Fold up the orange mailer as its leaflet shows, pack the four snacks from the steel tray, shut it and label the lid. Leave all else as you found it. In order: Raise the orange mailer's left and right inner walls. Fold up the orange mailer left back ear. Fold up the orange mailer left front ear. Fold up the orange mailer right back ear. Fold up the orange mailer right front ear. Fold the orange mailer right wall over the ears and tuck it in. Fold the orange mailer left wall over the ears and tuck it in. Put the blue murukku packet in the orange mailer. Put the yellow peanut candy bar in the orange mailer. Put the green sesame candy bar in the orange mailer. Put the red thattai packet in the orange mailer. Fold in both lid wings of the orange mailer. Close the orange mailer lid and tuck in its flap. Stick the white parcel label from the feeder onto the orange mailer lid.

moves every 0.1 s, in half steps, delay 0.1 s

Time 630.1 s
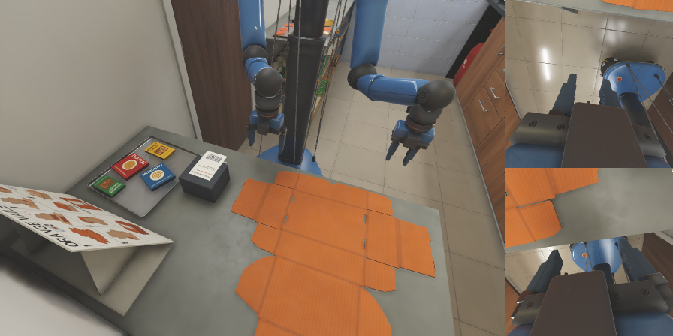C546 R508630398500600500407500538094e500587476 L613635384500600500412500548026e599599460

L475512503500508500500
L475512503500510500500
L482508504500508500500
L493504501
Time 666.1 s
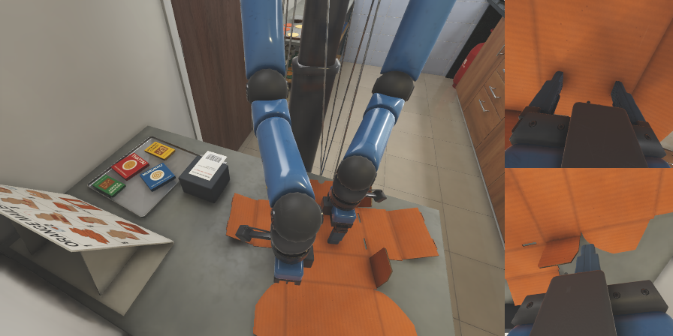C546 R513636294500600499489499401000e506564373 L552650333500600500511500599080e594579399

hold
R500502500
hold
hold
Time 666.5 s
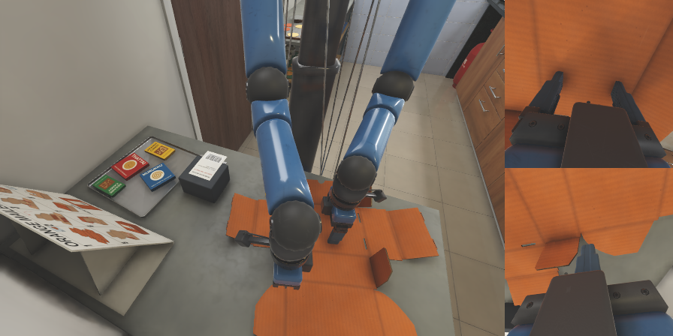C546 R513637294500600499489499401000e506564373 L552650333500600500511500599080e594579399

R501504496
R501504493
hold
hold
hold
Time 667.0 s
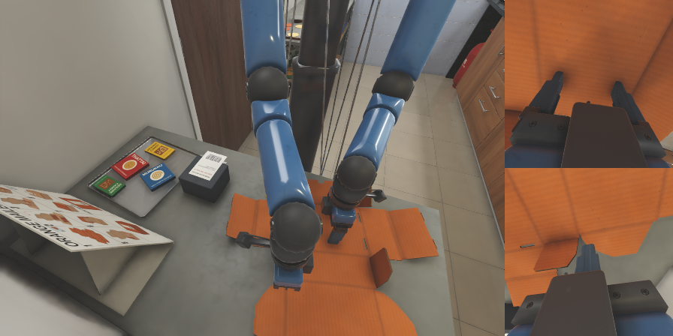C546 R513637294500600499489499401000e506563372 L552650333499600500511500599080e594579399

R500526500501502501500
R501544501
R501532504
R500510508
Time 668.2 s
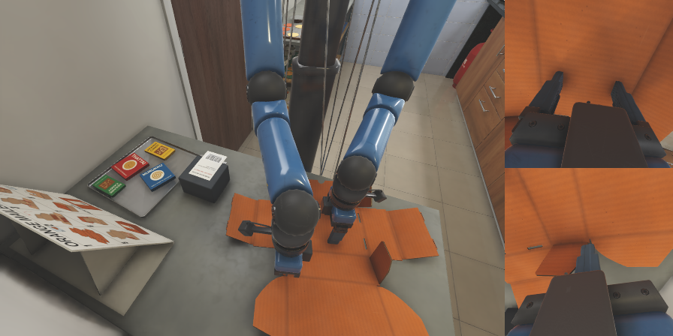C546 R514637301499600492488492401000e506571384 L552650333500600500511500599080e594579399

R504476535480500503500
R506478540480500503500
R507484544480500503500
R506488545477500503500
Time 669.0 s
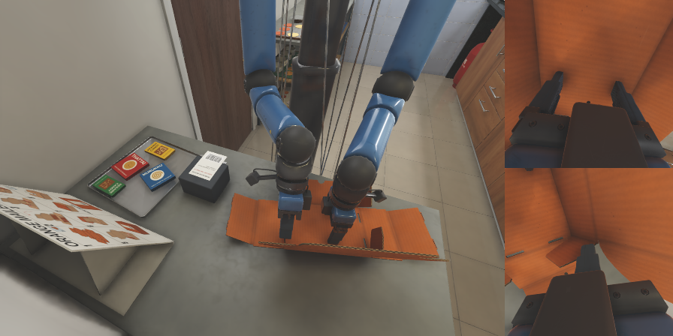C546 R516629319495591460489459409000e503583420 L552650333500600500511500599080e594579399

R506518534
R504522530 L506514503500500500500
R501518518 L506472503493500501500
L507420501487502501500
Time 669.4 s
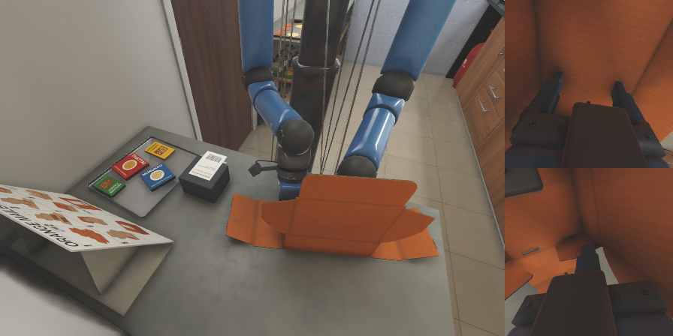C546 R517631324494591459489458410000e501583426 L553648333499600498511502599081e596580401

R500512506 L506386500483502503500
L516388510482500501506
L545426537489500500500
L576464559497500500511
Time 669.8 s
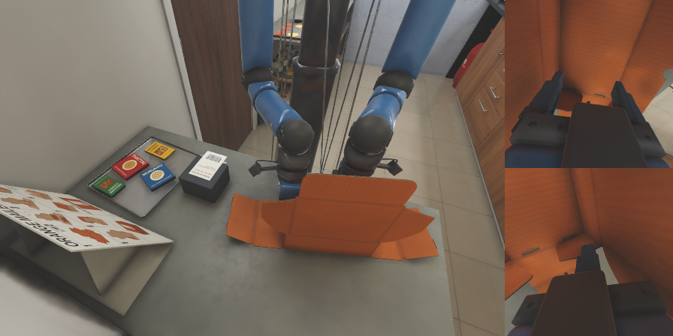C546 R517631324494591459489458410000e501583426 L557626336498599486512514598081e601582410

L591484571500500500500
L591498571503500500507
L572532558517500497500
L547560535527500496500
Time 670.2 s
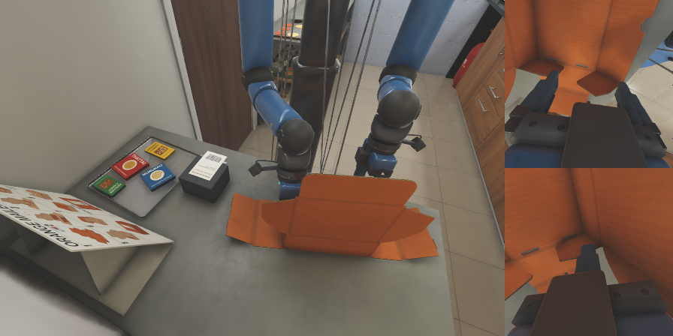C546 R517631324494591459489458410000e501583426 L576627351498600491512509599094e611583427

L520544497521500496500
L500512466
L491494455
L494490455
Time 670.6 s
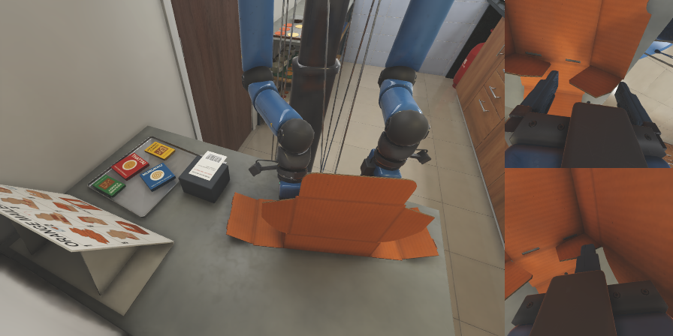C546 R517631324494591459489459410000e501583426 L577632347499600501512499599094e608583420

L494490455
L494492452
L493496451
L493502451497500500488
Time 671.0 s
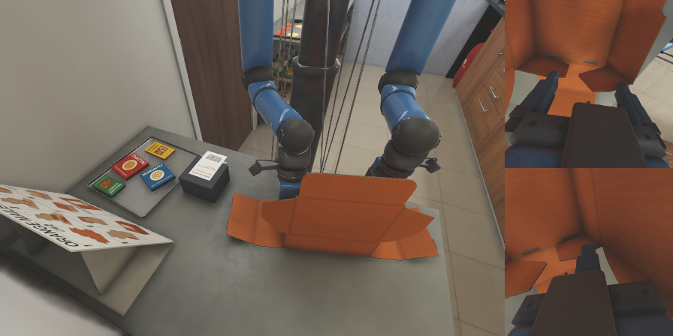C546 R517631325494591459489458410000e501583426 L576630337500600501512499599094e604582410

L494508460
L497514472499500501481
L499518482
R496508504504504499500 L497520489
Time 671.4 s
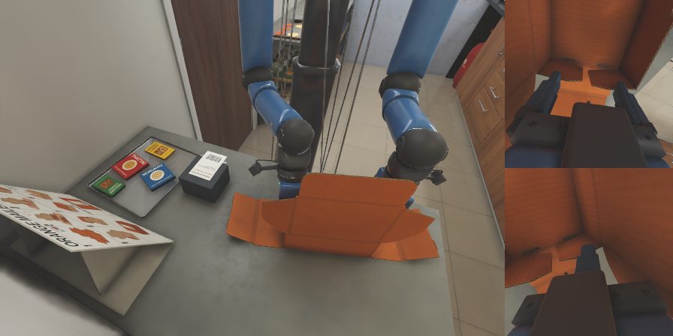C546 R517631325494591459489458410000e501583426 L576632330499600501512499599076e602581405

R476480524513526490500 L497516494499500499500
R451456544523550483500 L500514497
R431462538524568482500
R419488530524580482500
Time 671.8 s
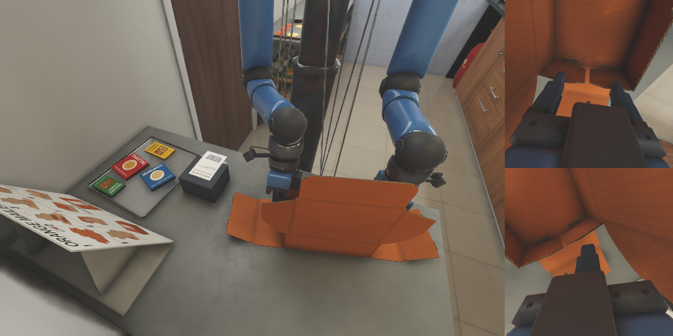C546 R508625332493596473456472415000e501583425 L576632330500600500512500599075e602581404

R414500527524586482500
R412502528524588482500
R414508527521588484500
R414520524517586486500
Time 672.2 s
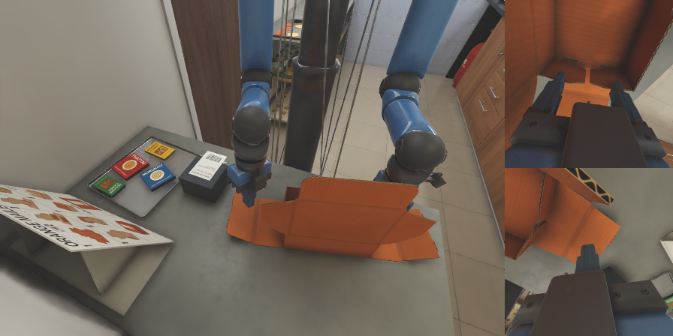C546 R489625339496600494409494458000e500583420 L575632330500600499512501599075e602581404

R417546519511586489500
R425566513506582494500
R455548506503552500500
hold
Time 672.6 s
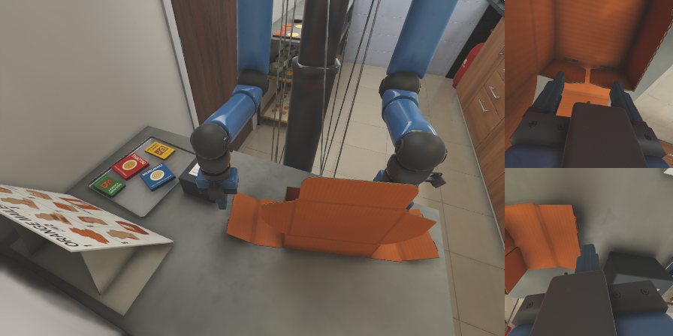C546 R474636342501600500401501512000e497583418 L575632330500600499512501599075e602581405

R499502496
hold
R501508496
R500546500500500500500
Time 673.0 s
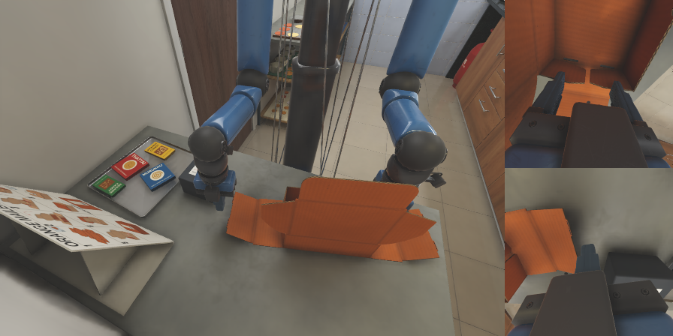C546 R474636342500600500401500512000e497583418 L575632330500600499512501599075e602581404

R503578503
R517558500500502500500
R534518494499502496500
R538490493497500472500
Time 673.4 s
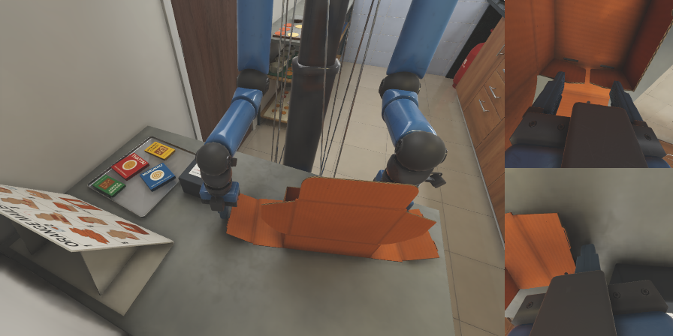C546 R477647342501600500401501514000e498583419 L575632330500600499512501599075e602581405

R535476493493500445500
R537470491491500435500
R540470491491500438500 L499514501
R541478490491500443500
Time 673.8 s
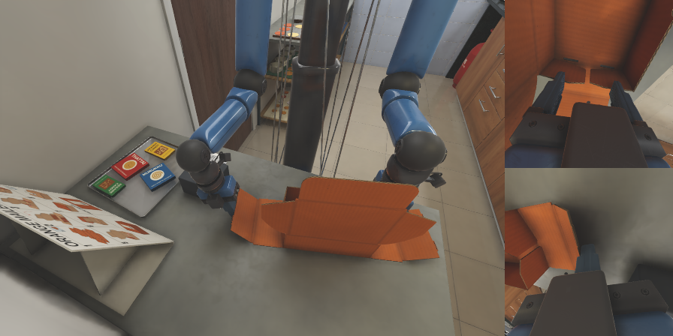C546 R485641341544590494411544512000e495582416 L575632330500600499512501599075e602581404

R540490491493500453500
R531514494496500470500
R523536494499500484500
R517540494
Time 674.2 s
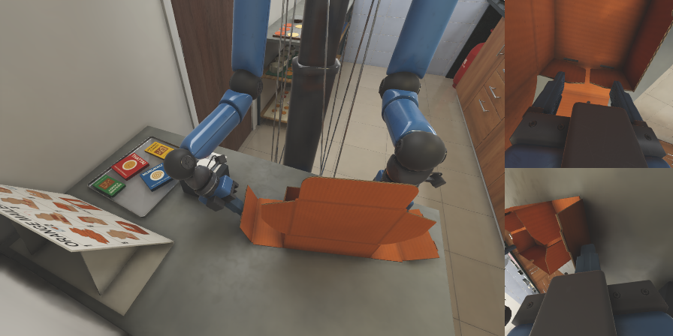C546 R492643340565576491425565510000e492582413 L575632330500600499512501599075e602581404

R516528496
R520496497
R525466497500500500514
R537448494500500497500
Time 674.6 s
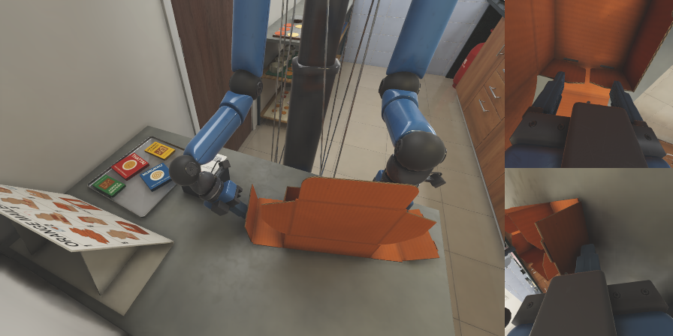C546 R495642340565575491425566510000e493582414 L575632330500600500512500599076e602581404

R548444491501498496540
R561454490500498492500
R569466487499500490540
R572478487499500493540
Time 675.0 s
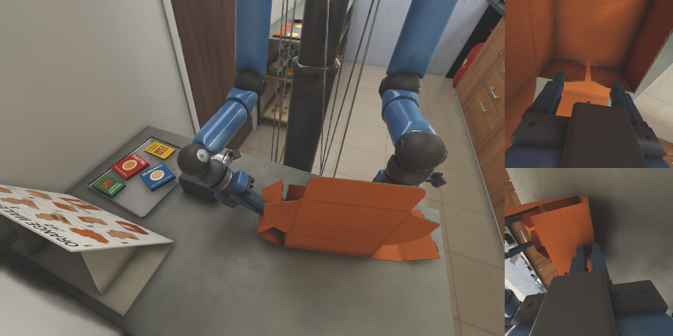C546 R507632338569572491429570510026e496582417 L575632329500600500513500599075e602581404

R568488489500500497530
R557496491
R545500491500500503500
R534508491499504518500
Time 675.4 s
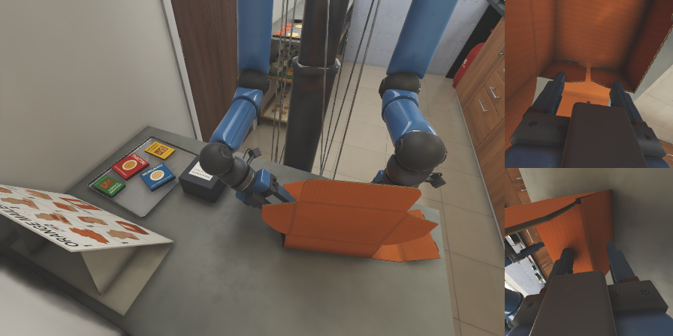C546 R520630337569572491429570509056e498583419 L575632329499600500513500599075e602581404

R524516490497508537486
R510520490493510544500
R499520490487510544477
R493520493485510541500
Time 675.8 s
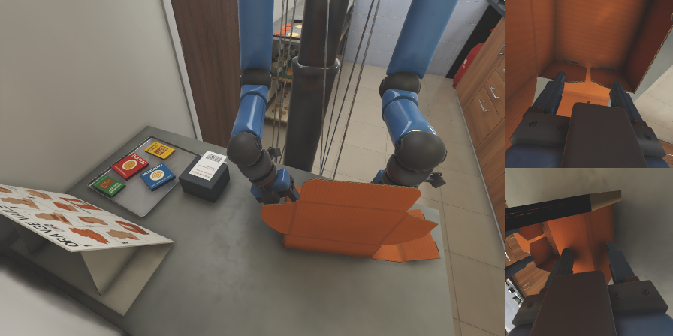C546 R522634335544588482412546512048e500583425 L575632329499600500513500599075e602581404

R492518492483510540480
R493520490483508537500
R497524489483506534494
R496528490484504533500
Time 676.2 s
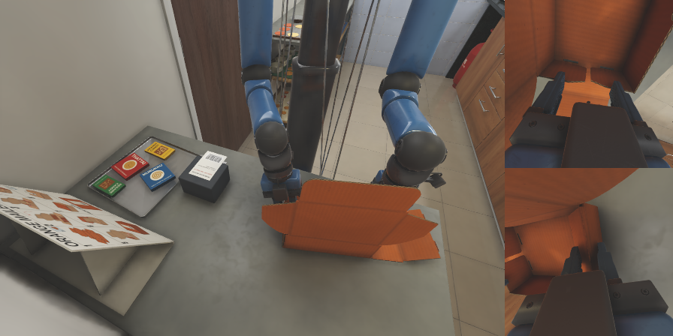C546 R521637334516593468403521513023e500583431 L575632329500600500513500599075e602581404

R497532492487502530500
R496534493489502528500
R494538494490502524495
R494536497496500513500
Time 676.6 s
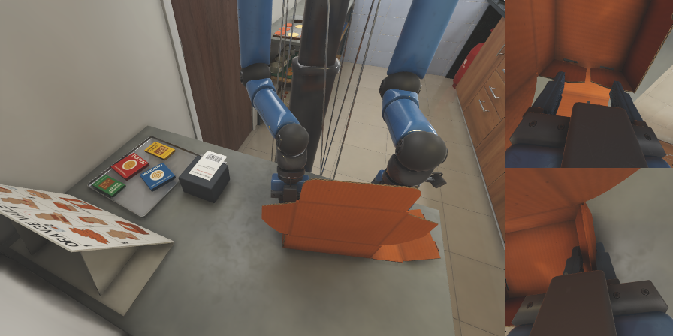C546 R520642333496591458401502513022e499583433 L575632329499600500512501599075e602581404

R497536497501500504490
R493528499501500501479
R493524499
hold
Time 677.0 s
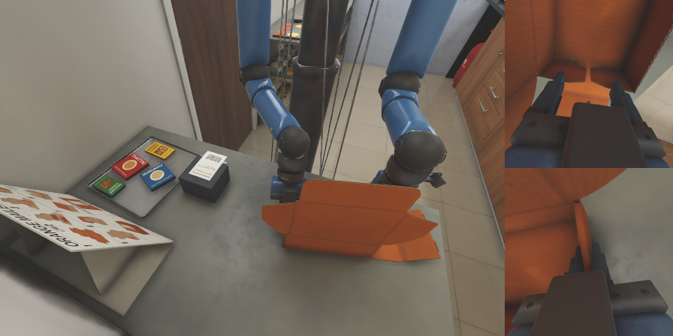C546 R519644333495590457401501513013e499583434 L575632329500600499512501599075e602581404

R494522500
R494520500
hold
R496518499
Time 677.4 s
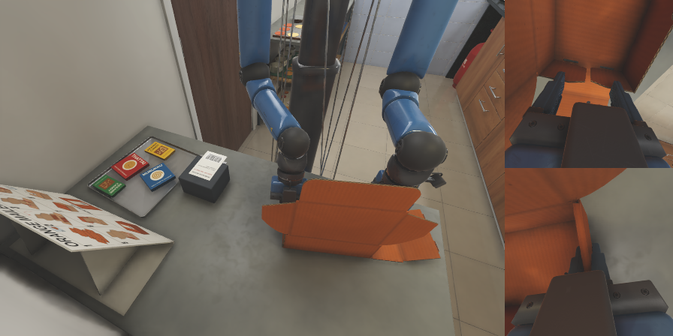C546 R519644333494590457401500513012e499583434 L575632329499600500512500599075e602581404

hold
hold
hold
R496526499504500499505
